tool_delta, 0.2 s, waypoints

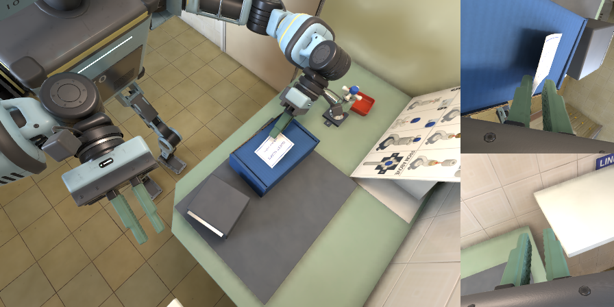R -105 356 50, 53 32 -79, -83 1 -55, 15. L 137 547 325, -49 72 -49, -50 -69 -52, 13. Base. Camera 672, 3 90 43, 100 -3 0

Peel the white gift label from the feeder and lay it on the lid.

R500500500 L500501499488500501500 B500500500
